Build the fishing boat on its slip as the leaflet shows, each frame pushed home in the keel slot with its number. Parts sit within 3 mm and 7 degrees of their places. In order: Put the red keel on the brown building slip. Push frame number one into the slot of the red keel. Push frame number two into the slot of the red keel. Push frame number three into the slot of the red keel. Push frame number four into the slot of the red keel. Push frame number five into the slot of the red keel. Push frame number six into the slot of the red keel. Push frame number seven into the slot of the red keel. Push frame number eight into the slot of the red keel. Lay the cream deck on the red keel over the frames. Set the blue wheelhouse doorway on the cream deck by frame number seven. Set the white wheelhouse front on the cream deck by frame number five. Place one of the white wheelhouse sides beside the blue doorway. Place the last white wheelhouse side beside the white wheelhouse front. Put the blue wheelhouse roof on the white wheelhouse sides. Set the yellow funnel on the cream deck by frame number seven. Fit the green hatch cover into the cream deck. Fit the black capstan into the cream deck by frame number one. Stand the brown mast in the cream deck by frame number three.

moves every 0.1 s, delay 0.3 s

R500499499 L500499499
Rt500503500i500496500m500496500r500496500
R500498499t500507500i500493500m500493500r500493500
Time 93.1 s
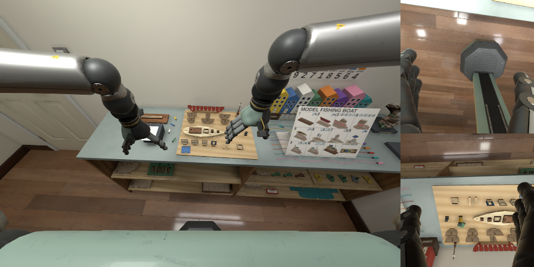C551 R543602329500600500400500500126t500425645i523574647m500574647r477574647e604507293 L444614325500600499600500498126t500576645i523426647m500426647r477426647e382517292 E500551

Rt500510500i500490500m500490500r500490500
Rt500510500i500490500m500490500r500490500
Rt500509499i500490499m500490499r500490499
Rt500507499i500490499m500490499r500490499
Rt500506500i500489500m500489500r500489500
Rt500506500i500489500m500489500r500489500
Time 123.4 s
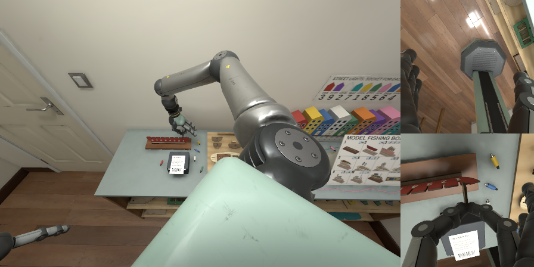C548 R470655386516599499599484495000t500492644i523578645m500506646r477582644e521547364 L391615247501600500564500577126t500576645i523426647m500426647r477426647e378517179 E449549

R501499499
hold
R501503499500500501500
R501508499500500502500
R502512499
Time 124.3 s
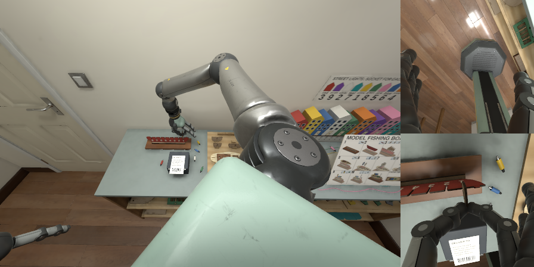C548 R470658386514599500599486498000t500492644i523578645m500506646r477582644e520550364 L391615247500600500564500577126t500576645i523426647m500426647r477426647e378517179 E449549

R501515499t500516492m500474485
R501507499t500506497m500489495
Rt500499500m500500501
Rm500501500
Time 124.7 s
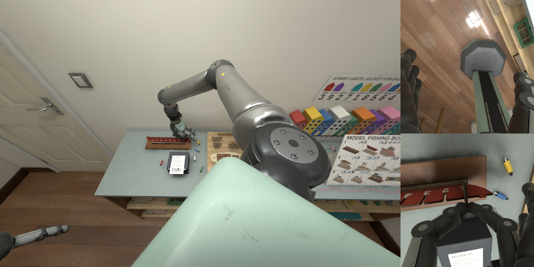C548 R470667386514599499599486498000t500492644i523578645m500506646r477582644e518555364 L391615247500600500564500577126t500576645i523426647m500426647r477426647e378517179 E449549

Rt500499500
Rt500499500m500500499
Rt500497500m500501499
Rt500495500m500504499
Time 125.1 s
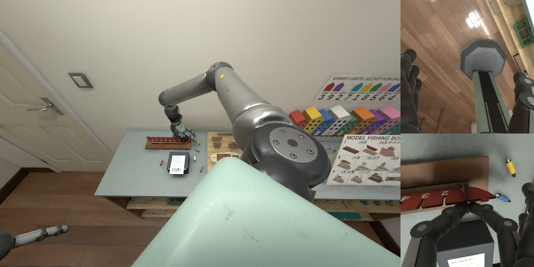C548 R470669386514599500599486498000t500491644i523578645m500508647r477582644e517556364 L391615248500600500564500577126t500576645i523426647m500426647r477426647e378517179 E449549

hold
Rt500498500i500508496r500507496
Rt500499500i500514492m500502501r500512493
Rt500499501i500516490m500502501r500515490
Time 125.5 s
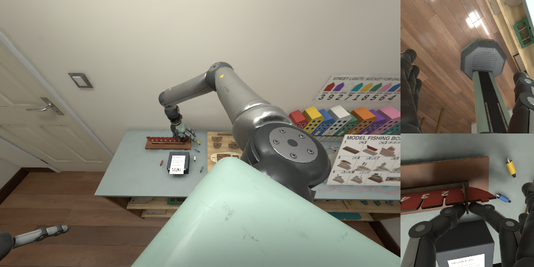C548 R470670386514599500599486498004t500488644i523578645m500510646r477582644e518556364 L391615247501600500564500577126t500576645i523426647m500426647r477426647e378517179 E449549

Ri500513491r500513491
R501499498i500511492r500509492
Rt500499500r500504496
R501497499i500505496r500504496
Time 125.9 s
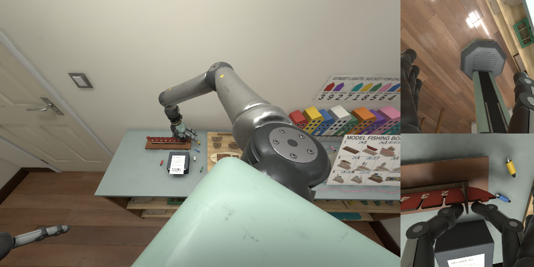C548 R470670386514599500599486498010t500486644i523590639m500513646r477592638e518556364 L391615247500600500564500577126t500576645i523426647m500426647r477426647e378517179 E449549

R501493499r500502498
R500487499i500502498r500505495
R500482499
R503480499500502500500t500497500m500504500r500506495
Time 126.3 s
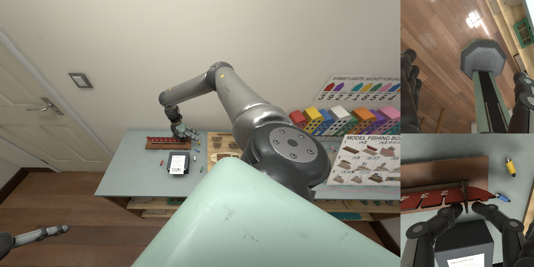C548 R470669386514599500599486498011t500485645i523600631m500514646r477597634e518555364 L391615247500600500564500577126t500576645i523426647m500426647r477426647e378517179 E449549

R508484498500506500500t500496500
R512488499500509500500r500503497
R517492498499513499500r500502498
R518494498499516500500
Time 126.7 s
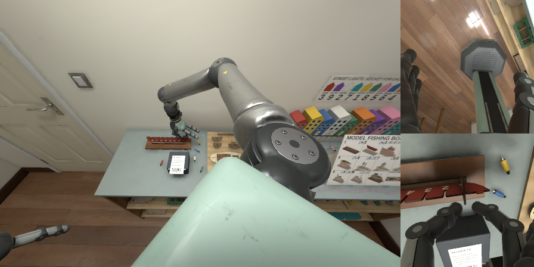C548 R470664386514599500599486498012t500484645i523602629m500514646r477597634e520552364 L391615247501600500564500577126t500576645i523426647m500426647r477426647e378517179 E449549

R521496498500517500500
R522498498500518500500r500501499
R523500498500519500500e518499500
R523500498499519499500e516500501
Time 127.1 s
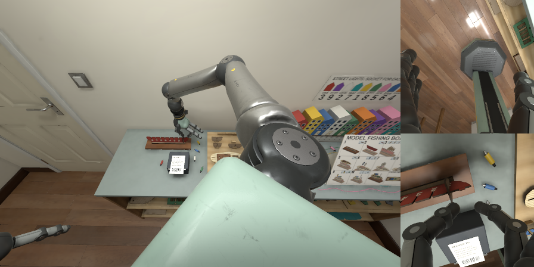C548 R476659385514599497597486482019t500481645i523602629m500518646r477601630e527551365 L391615247501600500564500577126t500576645i523426647m500426647r477426647e378517179 E449549

R522500498499518499500
R523501498500518500500
R523500498500519500500
R523500497500519500500
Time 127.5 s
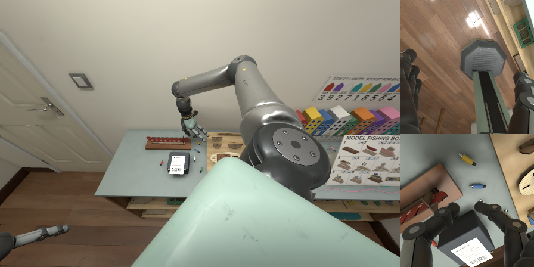C548 R486659385512599492587485452019t500480645i523602629m500518646r477602629e537551365 L391615248500600500564500577126t500576645i523426647m500426647r477426647e378518179 E449549

R523500498500518500500
R523501498499518499500
R522501498499518499500
R522501498500519500500
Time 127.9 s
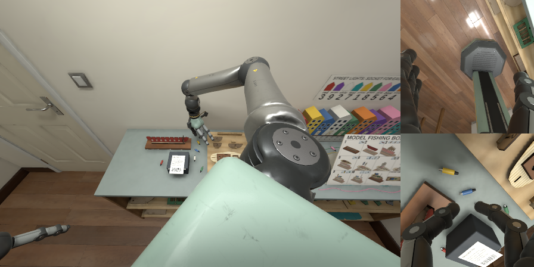C548 R496659384510599489570485430019t500480645i523602629m500518646r477602629e547552364 L391615248500600500564500577126t500576645i523426647m500426647r477426647e378517178 E449549

R523502497500519500500
R523503497500519500500
R523504497500519500500
R523505498500518500500
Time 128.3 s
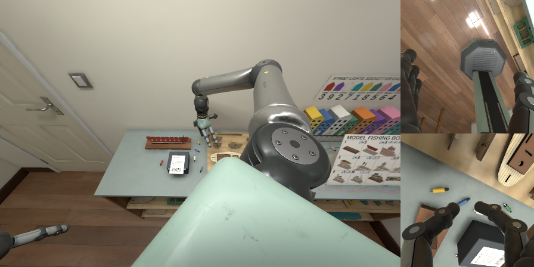C548 R506660384507599486547484413019t500480645i523602629m500518646r477602629e557553362 L391615248501600500564500577126t500576645i523426647m500426647r477426647e378517179 E449549

R521505498499517500500
R519506498499516500500
R517506498500514500500
R514505497500511499500
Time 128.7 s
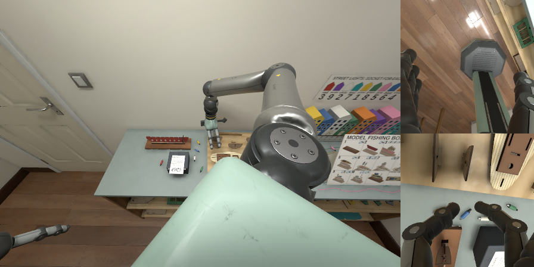C548 R514662383503599484524484404019t500480645i523602629m500518646r477602629e567555358 L391615248500600500564500577126t500576645i523426647m500426647r477426647e378517179 E449549

R509503498500507500500
R505502498500504500500
hold
hold
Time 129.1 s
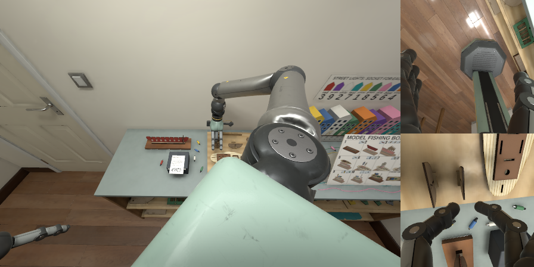C548 R523665383500599483500483401019t500480645i523602629m500518646r477602629e572555355 L390615248500600500564500577126t500576645i523426647m500426647r477426647e378517179 E449549

hold
R500506499501500500500
R500513499t500502500m500499500
R500516499t500505500m500495500
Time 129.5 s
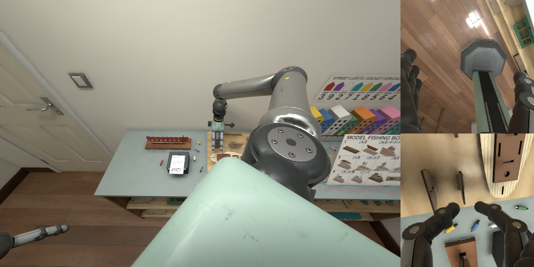C548 R524666383499599483496483402019t500480645i523602629m500518646r477602629e573556355 L390615248500600500564500577126t500576645i523426647m500426647r477426647e378517179 E449549

R500516499e489501506
R500513499t500505500m500495500
R500508499t500505500m500495500
R501504498t500505500m500495500
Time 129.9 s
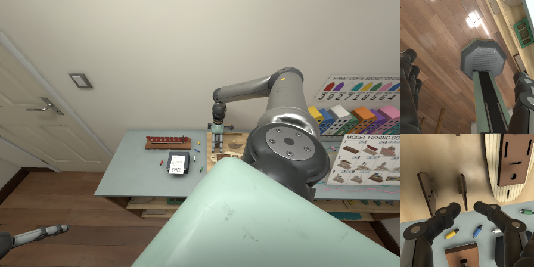C548 R524672383499599483496483401015t500483645i523602629m500515646r477602629e571557356 L390615248500600500564500577126t500576645i523426647m500426647r477426647e378517179 E449549

Rt500505500m500495500
Rt500505500m500495500
Rt500505500m500495500
Rt500504498m500494497
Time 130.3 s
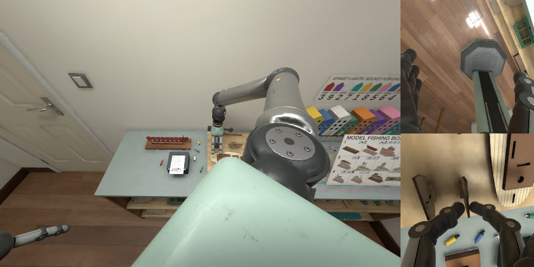C548 R524676383499599484496484401004t500488645i523602629m500510647r477602629e569557357 L390615248500600500564500577126t500576645i523426647m500426647r477426647e378518179 E449549

Rt500511494i500497503m500481490r500495504
Rt500519489i500494505m500470481r500494505
Rt500521488i500494505m500468479r500494505
Rt500521488i500494505r500494505
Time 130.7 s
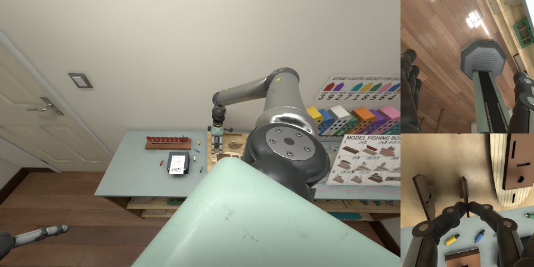C548 R524676383499599484496484401000t500491645i523602629m500508647r477602629e569557357 L390615248500600500564500577126t500576645i523426647m500426647r477426647e378517179 E449549

R500495498i500494505r500494505
R500491498i500493505r500493505
R500486499t500520489i500493504r500493504
R500482499500499500500i500493504r500493504
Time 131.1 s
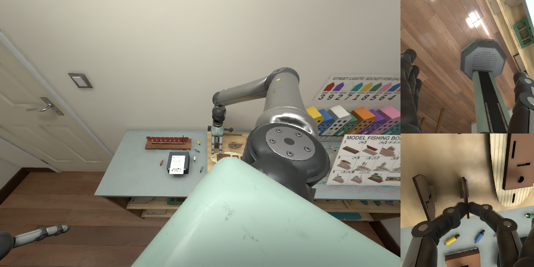C548 R524676383499599484496484401000t500492644i523596635m500506646r477595635e569557357 L390615248500600500564500577126t500576645i523426647m500426647r477426647e378517179 E449549

R496480499500496500500i500493504r500493504
R492481499500492500500i500493504r500493504
R487482500500488499500i500493504m500468479r500493503
R483482500500485499500
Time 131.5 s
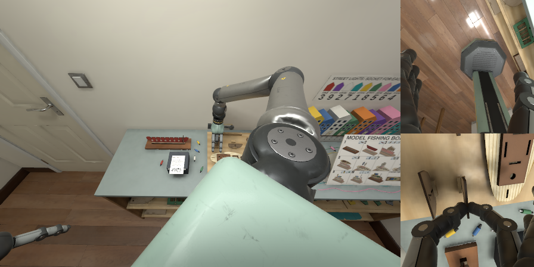C548 R524669383499599484498484401000t500492644i523587640m500506646r477587641e572556356 L390615248500600500564500577126t500576645i523426647m500426647r477426647e378517179 E449549

R481484499500483500500i500496502r500496502
R479484500500482500500
R476485500500481500500
R474486500500481500500
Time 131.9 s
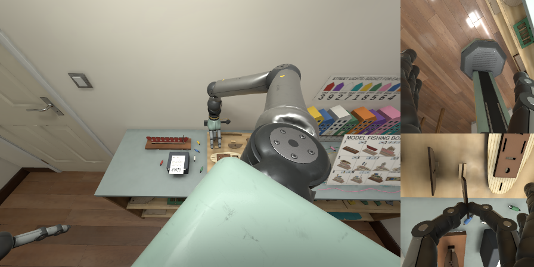C548 R519663383503599484514484402000t500492644i523581644m500506646r477579644e569555357 L390615248500600500564500577126t500576645i523426647m500426647r477426647e377517179 E449549

R472487500500482500500
R471489500500482500500
R470490501500481500500e467493509
R470491501500481500500e466492508
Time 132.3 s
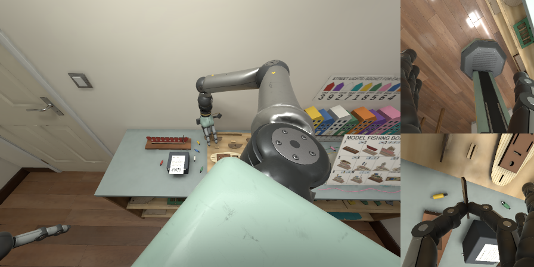C548 R507656384507599485544484411000t500492644i523579645m500506646r477578645e561553360 L390615248500600500564500577126t500576645i523426647m500426647r477426647e378517179 E449549

R469492501501482500500e466494506
R470494499500482500500e464492504
R470495500500482500500e463488503
R470496501501481500500
